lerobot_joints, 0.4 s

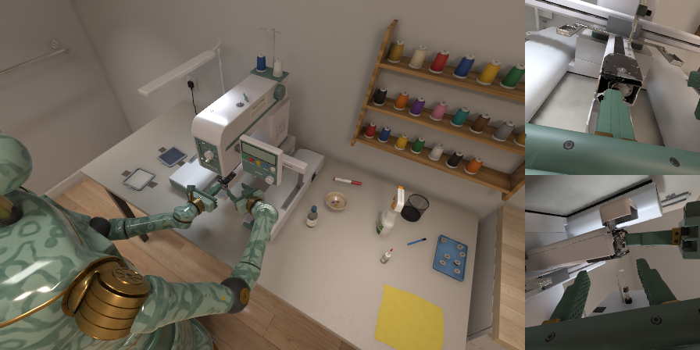R joints 37 25 -29 70 121 -64 -59, 584 -118 174, 36 89 -28, -93 38 0, 59. L joints 24 -7 -46 72 -54 -53 -85, 580 -23 138, 99 -2 -16, -2 -100 2, 0. Torso joints 384. Base. Camera 58 -568 1014, 57 35 -74, 52 -86 -1
{"right_j1.pos": 37.0, "right_j2.pos": 25.3, "right_j3.pos": -28.6, "right_j4.pos": 70.2, "right_j5.pos": 121.2, "right_j6.pos": -64.0, "right_j7.pos": -59.2, "right_grip.pos": 54, "left_j1.pos": 23.7, "left_j2.pos": -6.7, "left_j3.pos": -45.7, "left_j4.pos": 72.5, "left_j5.pos": -53.6, "left_j6.pos": -52.6, "left_j7.pos": -84.9, "left_grip.pos": 0, "t1.pos": 383.5, "forward.pos": 0.0, "left.pos": 0.0, "turn_left.pos": 0.0}

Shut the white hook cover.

{"right_j1.pos": 37.1, "right_j2.pos": 25.3, "right_j3.pos": -28.6, "right_j4.pos": 70.1, "right_j5.pos": 121.2, "right_j6.pos": -64.1, "right_j7.pos": -59.2, "right_grip.pos": 54, "left_j1.pos": 18.5, "left_j2.pos": -5.8, "left_j3.pos": -47.1, "left_j4.pos": 78.2, "left_j5.pos": -54.6, "left_j6.pos": -55.1, "left_j7.pos": -85.4, "left_grip.pos": 0, "t1.pos": 383.6, "forward.pos": 0.3, "left.pos": -0.1, "turn_left.pos": 0.0}
